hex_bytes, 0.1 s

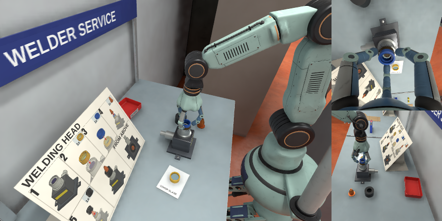R 112 519 561, 0 100 1, 49 1 -87, 46, tips 0 -32 147, 26 16 146, -26 15 146. Base. Camera 667, 4 64 77, 100 -6 0

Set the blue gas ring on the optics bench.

800800800800800800BC88008287FF7E27EC80181E7E97FE800800800
